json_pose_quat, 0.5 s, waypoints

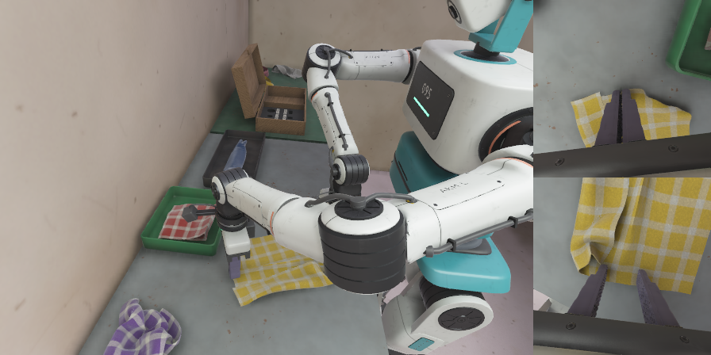R 278 85 18, 0 0 -100, 43 -90 0, 46. L 512 181 18, 0 0 -100, 38 -93 0, 3. Base. Camera 408 623 624, 7 -81 -58, -99 -12 4
{"right": {"position": [0.278, 0.085, 0.018], "rotation": [0.001, -0.975, -0.222, -0.001], "gripper": 0.046}, "left": {"position": [0.512, 0.181, 0.018], "rotation": [0.001, 0.981, 0.193, 0.000], "gripper": 0.003}, "base": [0.000, 0.000, 0.000]}

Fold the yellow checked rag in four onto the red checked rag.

{"right": {"position": [0.277, 0.087, 0.012], "rotation": [0.001, -0.978, -0.210, -0.001], "gripper": 0.039}, "left": {"gripper": 0.000}, "base": [0.000, 0.000, 0.001]}
